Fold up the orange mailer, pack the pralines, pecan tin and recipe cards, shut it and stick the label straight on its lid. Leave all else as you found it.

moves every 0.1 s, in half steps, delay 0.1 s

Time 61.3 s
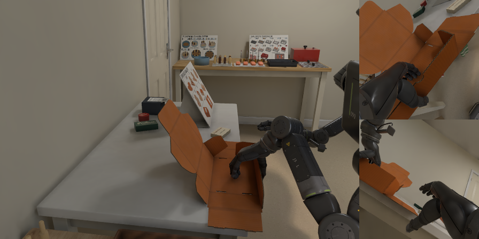C520 R592622517410544498456410498096t516489623i521606624m504606625r488605622l472597606e711597551 L559627456500600499587499451063t515492624i522414625m504414625r487414621l472411609e597623382

Rm500501500
hold
Rl499503498 Lt501498500i499504501m500501501r500505500l500506500
R498504498t499502501i500498501m500496500r500496500l499497502 Lt501495499i499506500m500502500r500506500l500507500
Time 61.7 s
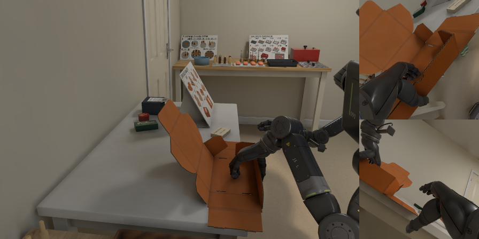C520 R592622517410544498456410498096t516488623i521606624m504607625r488607621l473601604e711597551 L559627456501600499587499451063t515492625i522414625m504414625r487415621l472413609e597623382

R494524499499504506500t499508501i500492501m500491500r500491500l500492504
R488548498500508512500t500511501i500489501m500488500r500487500l500489505 Lt500496499m500503500r500503500l500502500
R483564494500510516500t500513501i500490500m500487500r500487500l500490504 Lt500493500i500508501m500504501r500503500l500502500
R483566492500510516500i500494498m500488500r500488500l500496502 Lt500492500m500505501r500503500l500502500
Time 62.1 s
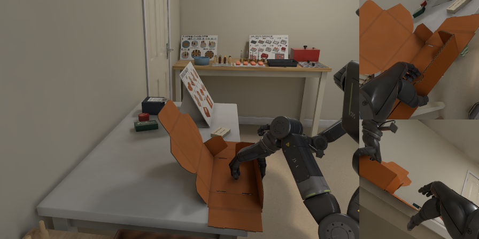C520 R590629517408538501462408500081t515498625i521594626m504595625r488594621l472591609e708603547 L559627456501600499587499451060t515490624i521415625m504415624r487421621l472419609e597623382

R485566494500510516500t500505499i500493499m500495500r500494500l500497501 Lt500494500i500507500l500502500
R483566494500510516500t500503498i500495500m500495500r500496500 Lt500496500i500506500m500504500
R479564495500510516500t500497499i500498500m500499500 Lt500498500m500503500
R473558496500510514500t500510500i500493500m500494500 Lt500498500i500505500
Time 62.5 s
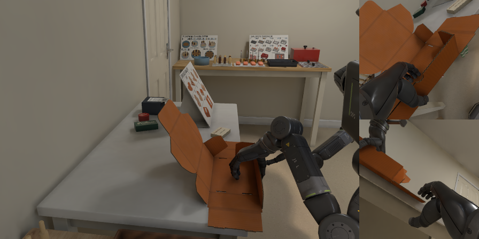C520 R587642516404527508473404502068t515504624i521588625m504587625r488587621l472587610e701615540 L559627456501600500587499451060t515490624i521415625m504415625r487423621l472421609e597623382

R465540499501508510500t500502500i500498500m500499500l500501499 Lt500499500
R458522502501506506500t500508500i500496500m500498500 Lt500499500i500504500
R453508507t500499500i500501500m500501500
R453500509502502502500i500501500l500501500e466516501 Lt500499500m500502501
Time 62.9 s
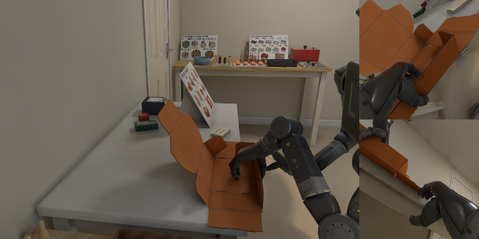C520 R580647517403522512479402503059t515510625i521584625m504585625r488586621l473585610e693622535 L559627456501600500587499451061t515491624i521415625m504415625r487423621l472421609e597623382

R470478513516502500500l500501500e485498518
R486458516532500497500e507480533 Lt500499500
R501446518540500496500l499502499e522468539 Lt500499500
R500446516542498496500e520466539
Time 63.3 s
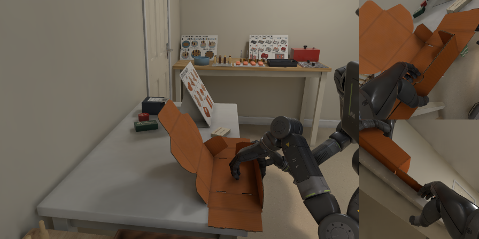C520 R576641520403520516478403487061t515508625i521585625m504584625r488586621l473586610e693620540 L559627456501600499587499451062t515492624i521415625m504415625r487423621l472421609e598623382

R498448512542496498500 Lt500499500
R495450509542492500500m499503500l500501499
R495452507539488502500l500501500
R493452505537484505500l500501500 Lt499498500
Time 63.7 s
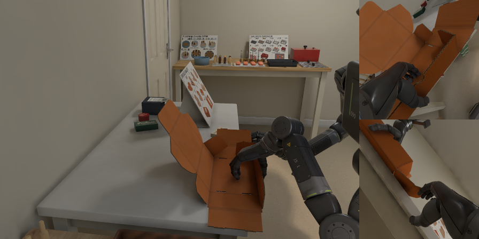C520 R577631522403516517478411460061t515508625i521585625m504583625r488586621l473583611e695613548 L560627456500600499587500451065t516493624i521415625m503413625r487423621l472421609e598623381

R492452501537482505500m500505501
R490454498535478503500l500502499
R487462496527472502500l500502499
R483472496517466504500i500502500m500504500
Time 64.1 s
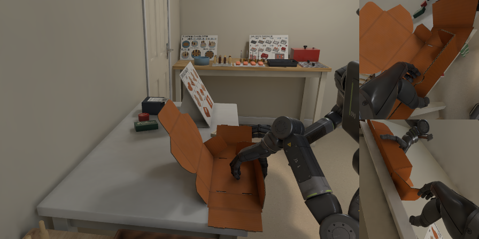C520 R575623522401511506488422439062t515508625i521584625m504586626r488586621l474583611e691603561 L560627456500600499587500451066t516494624i521415625m503413625r487423621l472421609e598623381

R479478497513460504500l500501500
R479478495510458502500m500502499l500501500
R479478493508458501500i501503500
R480482491506460499500m500498500l499502499
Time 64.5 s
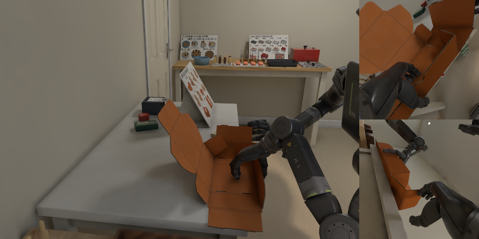C520 R572619521403509480507426433063t515508625i521583625m504588625r488586621l474584611e679594572 L560627456500600499587500451065t516494624i521415625m503413625r487423621l472421609e598623381

R478482489504458497500i501505500l499502499
R478482487503458495500m500498500
R478482487502460490500i500505500l500501500
R478484487501462482500m500499500l499506498
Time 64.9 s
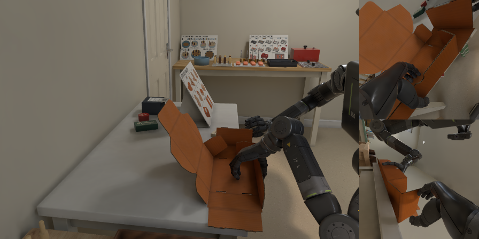C520 R569615518412512454523427435062t515508625i521585625m504586625r488586621l474582611e669590577 L559627456500600499587500451064t516494624i521416625m503414625r487423621l472421609e598623381

R478484487503464477500i500504500
R478484485502466475500
R478486485502466473500l500501500
R478488485500468472500
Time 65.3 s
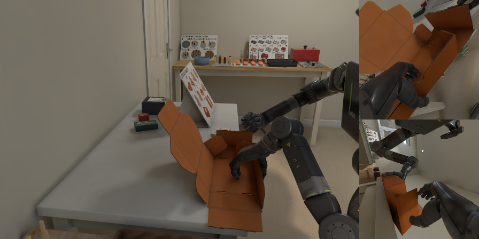C520 R566613515428525436527424440063t515508625i521587626m504586625r488586621l473585610e659588578 L559627456500600499587500451063t515493624i521416625m503414625r487423621l472421609e598623381

R479488483498470470500i500501500
R481488481495472468500i500498500l499502499
R479488481495474468500t500501500i500497500l499502499
R479490479497474468500
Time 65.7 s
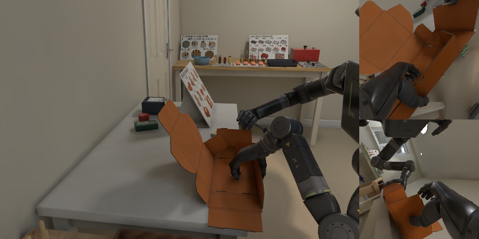C520 R563611511448536423522418447064t515507625i521587625m504586625r488586621l473584611e650589577 L559627456501600499587499451062t515492624i521416625m503415625r487423621l472421609e598623381

R476488475503478465500l500501500
R475486471507482463500t500502500l500501500
R473484470508486460500
R475486469508490460500l500502499
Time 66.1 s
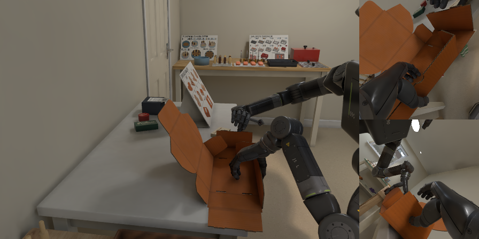C520 R560609507468549418508416447064t516506624i521586625m504586625r488586621l473584611e641588576 L559627456500600499587499451062t515493624i521416625m503415625r487423621l472421609e598623381

R475488467508492458500l500502499
R477490465506494461500t499504500
R479490457504498473500l500501500
R484492450506500489500t500505500l500501500
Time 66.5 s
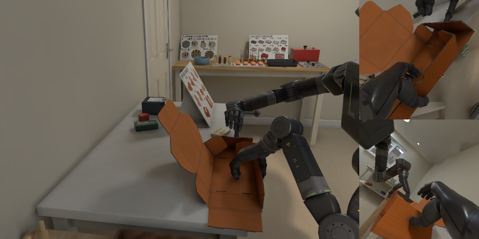C520 R557608501485558420490419443063t515507624i521586625m504586625r488586621l474583611e634586575 L559627456500600499587499451062t515493624i521416625m503415625r487423621l472421609e598623381

R488502445512500496500
R490514447518500497500l499502499
R491526453528500496500l499502499
R495528464532500495500t500501500
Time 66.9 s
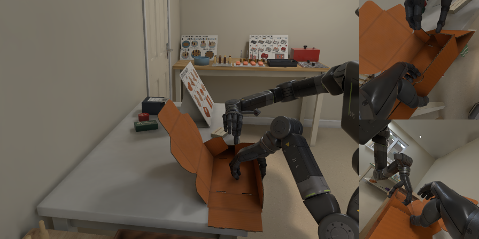C520 R555610491487567427488426434060t515510624i521586626m504586625r488586621l474583611e629585573 L559627456501600499587499451061t515492624i521417625m503415625r487423621l472421609e598623381

R495518481524500496500l500501500
R497510492t500499500l499506498
hold
Rt500498500
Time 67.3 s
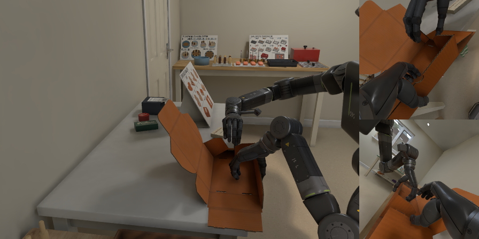C520 R554613489488575435487434426060t515511624i521586626m504586625r488586621l473584610e627582573 L559627456501600499587499451061t515492624i521417625m503415625r487423621l472421609e598623382

Rt500497500l500501500
hold
Rt500497500
Rt500497500l499502499
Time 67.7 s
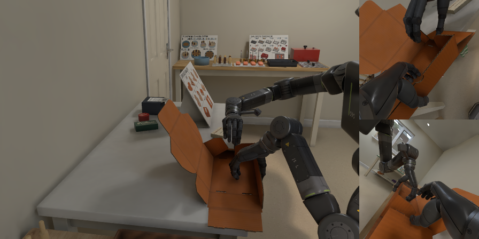C520 R554613489488575435487434426061t515510624i521586625m504586625r488586621l473585610e627582573 L559627456501600499587499451061t515492624i521417625m503415625r487423621l472421609e598623382

R500492500498502500500t500493500i500503500m500503500r500503500l499506498
R501468506496504501500t500486500i500509500m500509500r500509500l499511496
R502444512494506501500t501480499i500513500m500514500r500512500l500511496
R500432514492508503500t501476495i500513500m500517500r500513500l500513495
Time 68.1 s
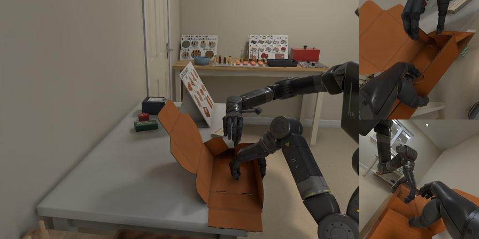C520 R555608491487573433486432428082t515497625i521594626m504594626r488594621l473592608e629581575 L559627456501600499587499451061t515492624i521417625m503416625r487423621l472421609e598623382

R506434515490512503500t501480494i500509500m500513500r500513500
R517444516488522504500t500487494i500507498
R527456518488532504500t501494497l499507496
R531470518489540506500t501500500
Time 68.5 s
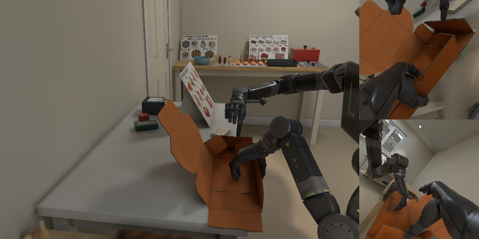C520 R557597494476568431478427435096t516477618i521602625m504606626r488607622l473600605e638576580 L559627456501600500587499451061t515492624i521417625m503416625r487423621l472421609e598623382

R533478515489542506500t501508504i500504499
R534486513489542508500t500510505l499504498
R532488511489540508500t499509504
R526494510491534505500
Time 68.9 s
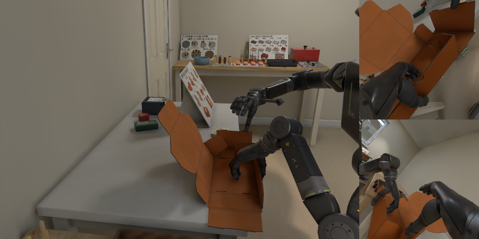C520 R563593497454562436466421449096t516485622i521606624m504606626r488607622l472603603e655574583 L559627456501600499587499451061t515492624i521417625m503415625r487423621l472421609e598623381

R521496507492528503500e553504500
R517500506495524505500e548518495
R517502504497524505500e553540486
R519506503495526505500e563566474
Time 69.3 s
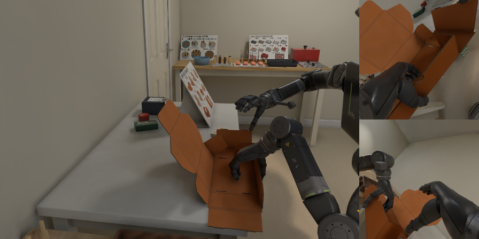C520 R567592499441558443460418459096t515488623i521606624m504606626r488607622l472605602e665577582 L559627456501600499587499451061t515492624i521417625m503415625r487423621l472421609e597623382

R521506505495526507500
R523512505495530507500
R523516505493536509500
R527526504494540511500
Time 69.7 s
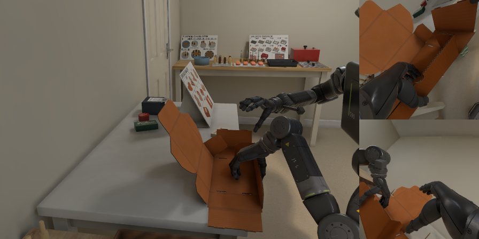C520 R571594501429553454457415470096t515488623i521606624m504606626r488607622l472605602e680594572 L559627456501600499587499451061t515492624i521417625m503415625r487423621l472421609e597623382

R527530504494542513500
R527534502496542513500
R524536500494542513500
R526536500494542513500
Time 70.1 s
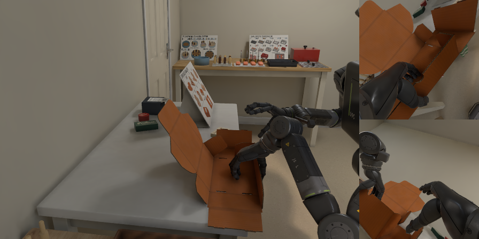C520 R576600502414544474458410486096t515488623i521606624m504606626r488607622l472605602e699614543 L559627456501600499587499451061t515492624i521417625m503415625r487423621l472421609e597623382

R524536500494540511500
R516526500495530509500
R506514499
hold
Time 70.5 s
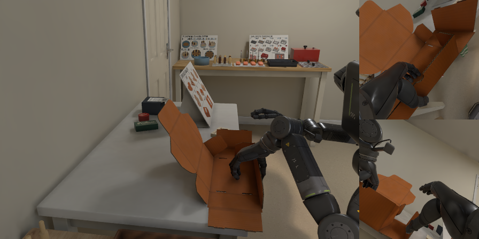C520 R580605503408538491463407496096t515488623i521606624m504606626r488607622l472605602e709619517 L559627456501600500587499450061t515492624i521416625m504415625r487423621l472421609e597623382

hold
hold
R493528497500500502500
R489556496499502506500
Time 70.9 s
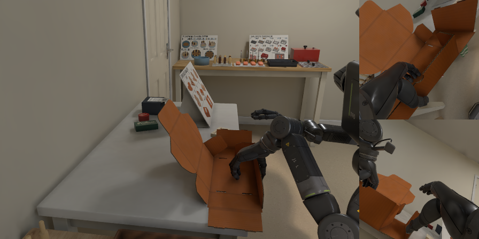C520 R580606503408537491463407496096t515488623i521606624m504607626r488607621l472605602e709619517 L559627456501600499587499451061t515492624i521416625m504415625r487423621l472421609e597623382

R485576494499502508500
R479572495500502510500
R468552501
R454530505
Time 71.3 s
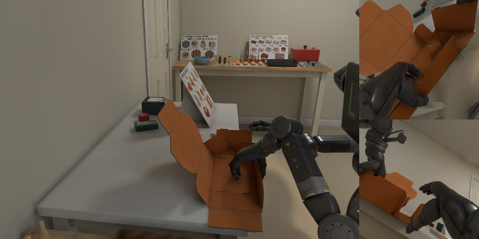C520 R576619503405532492469405497096t515488623i521606624m504607626r488607622l472605602e705622512 L559627456501600499587499451061t515492624i521416625m504415625r487423621l472421609e597623382

R445510508
R445502508
R458488506499496496500
R476476504501490492500
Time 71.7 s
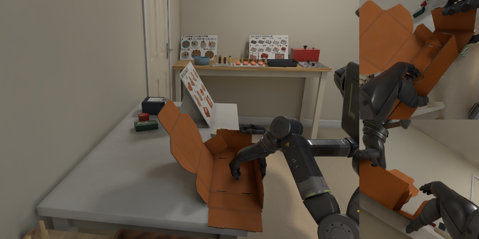C520 R567620504406532491468405497096t516486622i521606624m504607626r488607622l472605602e696627515 L559627456501600499587499451061t515492624i521416625m504415625r487423621l472421609e597623382

R488466500502484490500
R490466498502478490500t499504501
R487468496501472492500t498505502
R485474494501466494500t498506502
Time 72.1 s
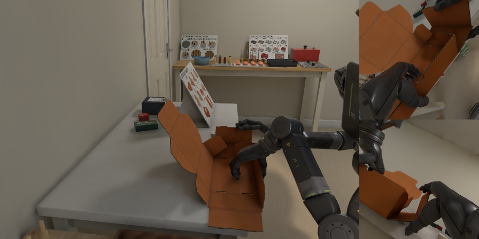C520 R565615503410538479463408492096t517484622i521606624m504607626r488607622l472605602e692624531 L559627456500600499587500451064t516493624i521415625m503413625r487423621l472421609e597623382

R485478492503462495500t497507502
R487480492503460495500t497509503
R486480490503460493500t497509503
R486482488503458493500t498509502
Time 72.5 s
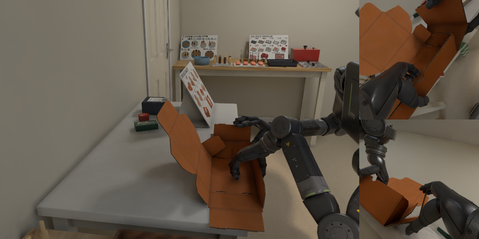C520 R564611501419541458463409481096t515485622i521606624m504607626r488607621l472605602e682614556 L559627456500600499587499451063t516492624i521415625m503413625r487423621l472421609e597623382

R482484487503460495500t498509502
R480484487503460495500t499508502e419426577
R480486487503460495500e418432561
R482486489501462496500t501503501i500499500
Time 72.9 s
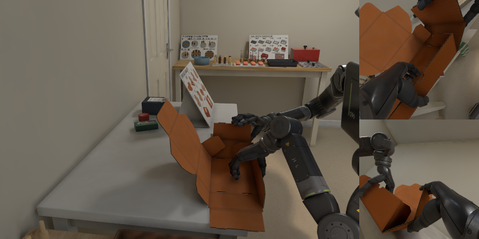C520 R561608498434545440468410469096t513490623i521606624m504607626r488607621l472605602e666600571 L559627456500600499587499451063t515492624i521415625m503413625r487423621l472421609e597623382

R487492492502474498500
R493494495t501503501
Rt501503501
hold
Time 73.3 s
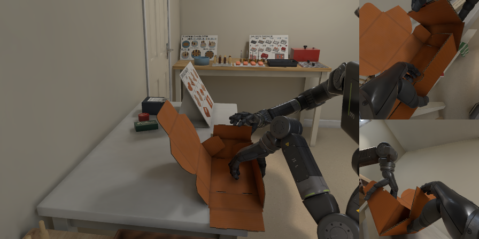C520 R560607497442546433470411465096t514489623i521605624m504607626r488607621l472605602e660595575 L559627456500600499587499451062t515492624i521415625m503413625r487423621l472421609e597623382

Rt502503500
hold
hold
Rt502504501
Rt502504501
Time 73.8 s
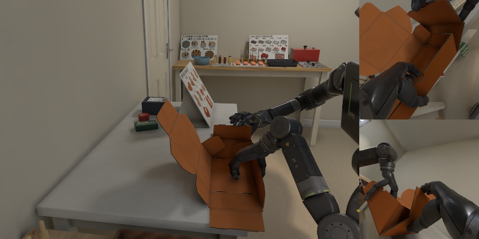C520 R560607497441546433471411465096t515490623i521605624m504607626r488607621l472605602e660595575 L559627456501600499587499451062t515492624i521415625m503413625r487423621l472421609e597623382

Rt502502500
hold
hold
Rt502502501
hold
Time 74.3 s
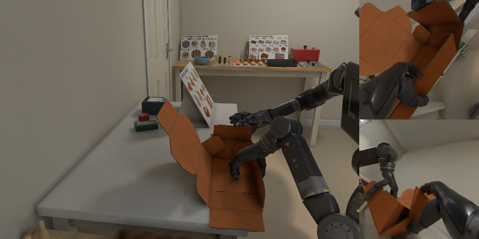C520 R560607497441545433471411465096t515490622i521605624m504607626r488607621l472605602e660595575 L559627456501600499587499451062t515492624i521415625m503413625r487423621l472421609e597623382

hold
R500500498500500498500
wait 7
Rt503502500
hold
hold
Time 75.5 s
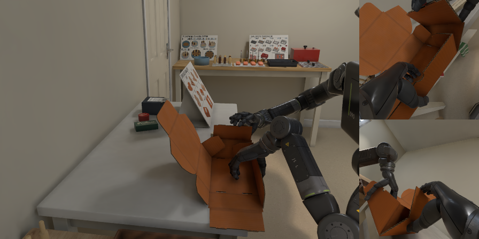C520 R560607497442546433470411465096t515490623i521605624m504607626r488607621l472605602e660595575 L559627456501600499587499451062t515492624i521415625m503413625r487423621l472421609e597623382

hold
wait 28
R491498497500490500500t501508503i500494501m500497499r500497500l500498501
R488496500498482500500t500508503i500488502m500492500r500492500l500494503
R482496501498476500500t500507502i500484501m500488500r500488500l500492504
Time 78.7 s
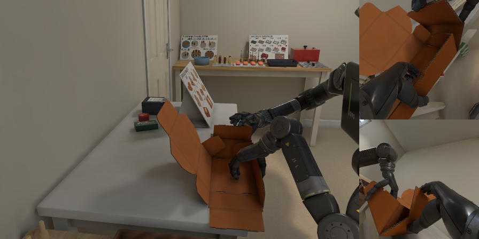C520 R560607497444545431472411464096t516491623i521602625m504605625r488605622l472603603e657594575 L559627456500600499587499451062t515492624i521415625m503413625r487423621l472421609e597623382

R482496499498474500500t499503500i500487500m500488500r500488500
R481496495496468503500t499502501i500502500m500488500r500488500l500496502
R482496491496466503500t499515503i500500501m500501500r500496500l500496502
R482498489496466501500t500536503i499489501m500501500
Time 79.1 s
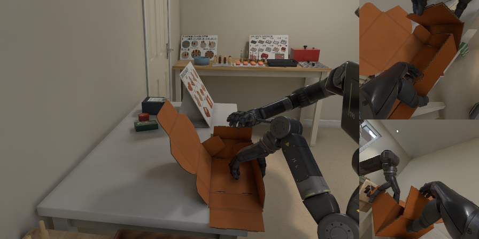C520 R558606497458544421480410461090t515488623i521593626m504592625r488590621l472596606e647593575 L559627456500600499587499451062t515492624i521415625m503413625r487423621l472421609e597623382

R482500487500468500500t502554498i499476500m500496500
R480500485502470500500t501554496i499475499m500488500r500494500
R479502479502470500500t500551496i499474499r500492500
R480504477504472499500r500491500
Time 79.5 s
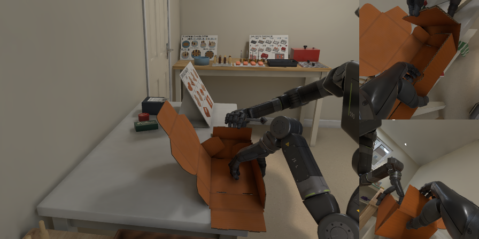C520 R556606495475545414488411457085t518495625i521594626m504596625r487592621l472593608e636593572 L559627456500600499587499451061t515492624i520416625m503415625r487423621l472421609e597623381

R482506476506474499500t498551496r501494501
R487510478510482499500t497551496r501497501
R491514479514492498500t495551495r501499501
R495520481520498497500i500474499r501498500
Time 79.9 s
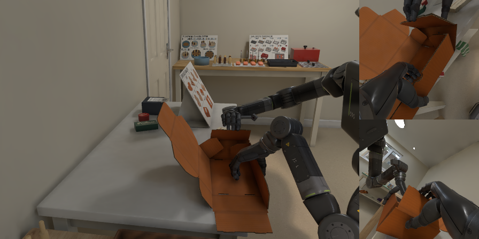C520 R554607493488552415492415449084t520495625i520593626m504595626r487590621l472593608e629591570 L559627456501600499587499451060t515492624i520418625m503417625r487423621l472421609e597623381

R497520480522498499500t494549495r501496500
R497520478524498498500
R496518476524498498500
R497520478522498497500t495545495i500474499m500488499
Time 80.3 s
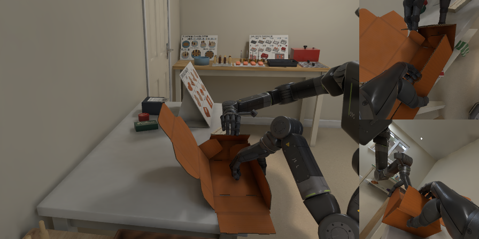C520 R553610493489567426490426434080t518499625i521593626m504595626r487591621l472593608e627585572 L559627456501600499587499451059t515492624i520419625m503418625r487423621l472421609e597623381

R497520482518498497500
R497518482508496499500t495544495r501498501
hold
hold
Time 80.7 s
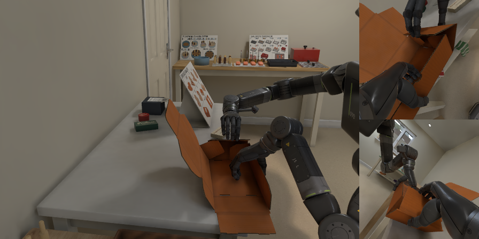C520 R553612492490576436489435425076t516501625i521591626m504593625r487589621l472593608e626582573 L559627456501600499587499451059t515492624i520419625m503418625r487423621l472421609e597623381

hold
R501508492496502501500 L503522504497506490500
R504506497496506501500 L501522508497510490500
R507504503498508500500 L500522510497514490500
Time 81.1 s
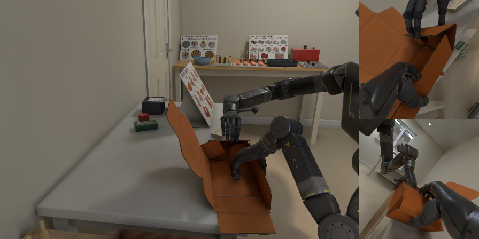C520 R553612492489576436487435425076t514501625i521591626m504594625r488590621l472593608e627582574 L559627456501600499587499450059t515493624i519419624m503419624r487423621l472421609e597623381

R509504507498508500500 L498522512497516492500
R510502511498510500500t500542496r501495500 L496522515497514492500
R512500512498510500500t502541496r501493500 L496522513495514493500
R510498513500510500500 L496520513495514491500
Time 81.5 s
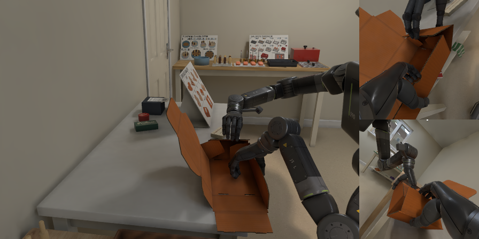C520 R555612494484576437481435426075t512502625i520591626m504594625r487590621l472593608e632581576 L558627458500600499582499443060t515495624i519421624m503420624r487423621l472421609e596622381

R510498511500508500500 L496520511495514491500
R507498507t504542496r501495500
R504498501500502500500
hold
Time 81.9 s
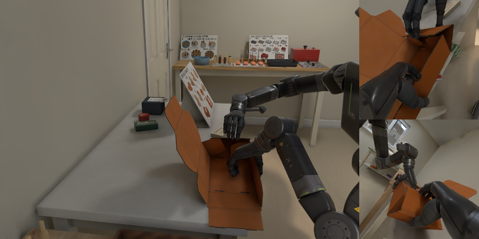C520 R556612497481576438478436427075t513502625i521591626m504594625r488590621l472593608e635580578 L557627460501600499579499439060t516495624i520420624m504420624r487423621l472421609e595621382

hold
hold
R495494497492500501500t502521500i500488500m500495500r500498500
R491490495486504504500t499500500i500499500m500499500r500499500
R491486497481508505500t500499500i500501500m500501500r500501500l500501500
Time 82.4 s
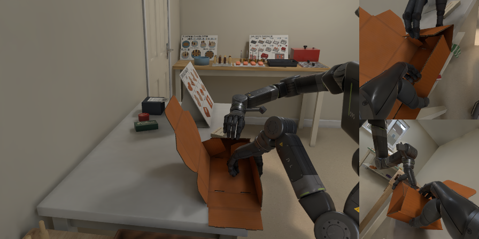C520 R556612496480574436478433429078t513499625i521590626m504594625r488590621l472593608e636581577 L557627460501600499579499439060t516495624i520420625m504419625r487423621l472421609e595621382

R494486499479510507500i500502500m500502500r500503500l500502499
R496488503475514510500t500502501i500503500m500503500r500504500l500503499
R499488506473516510500t499502501i500503500m500503500r500504500l500504498
R501488510470518513500t500496499i500510499m500510500r500509500l500510495
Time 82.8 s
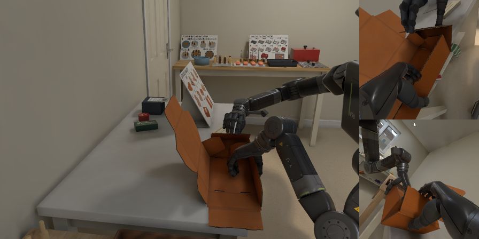C520 R555609497470562428477422442086t513494625i521594626m504597625r488593621l472595607e641586577 L557627460501600499579499439060t516494624i520420625m504419625r487423621l472421609e595621382

R504490512468520515500t501494499i500510499r500513500l499510495
R506494513466520515500t503493498i500509498r500510500l499509495
R506496513468522517500t503495499r500506500
R508498515468522517500t504498499
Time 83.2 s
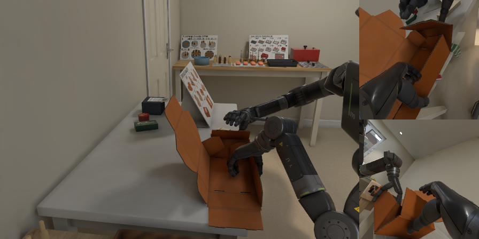C520 R556606499454542421479409464096t513486622i521603625m504606625r488606621l472602604e649594574 L557627460501600499579499439060t516494624i520420625m504419625r487423621l472421609e595621382

R510500513468522519500
R512502512469520521500t503502501
R512502510471518521500
R507502507480512513500t503503502
